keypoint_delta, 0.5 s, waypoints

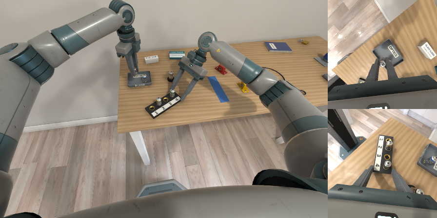R 68 527 461, -43 84 -33, -62 0 79, 70. L -148 467 555, 0 100 -1, 33 1 94, 23. Camera 552, 0 82 57, 100 0 0

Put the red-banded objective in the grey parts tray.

R500504500495500507507500491 L494502513492501479507501522
